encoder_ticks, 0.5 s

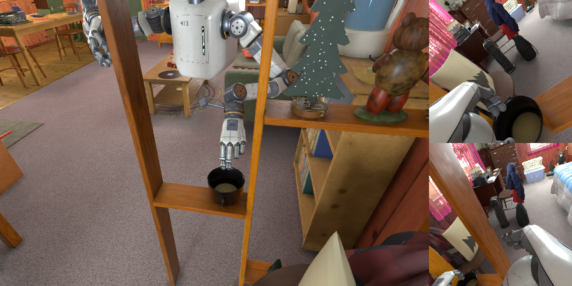R joints 61 60 -36 123 -92 59 -106, 424 -65 1081, -7 82 -57, 100 6 -3, 96, tips 15 -12 123, 21 106 124, 4 106 125, -13 107 122, -28 104 102. L joints -2 47 -15 121 8 -68 53, 433 279 769, 16 6 -98, -94 -28 -18, 42, tips 15 -18 124, 23 -76 125, 6 -75 125, -10 -40 66, -21 -39 60. Torso joints 507. Camera 993 485 1270, -74 -33 -58, -40 92 -1
2739,2736,1634,3447,997,2724,839,96,15,-12,123,21,106,124,4,106,125,-13,107,122,-28,104,102,2022,2585,1872,3422,2137,1271,2654,42,15,-18,124,23,-76,125,6,-75,125,-10,-40,66,-21,-39,60,507

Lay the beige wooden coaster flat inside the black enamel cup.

2739,2736,1634,3448,996,2724,840,96,15,-12,123,21,106,124,4,106,125,-13,107,122,-28,104,102,1791,2582,1946,3583,1931,1329,2772,43,15,-18,124,23,-76,125,6,-75,125,-10,-40,66,-21,-39,60,507
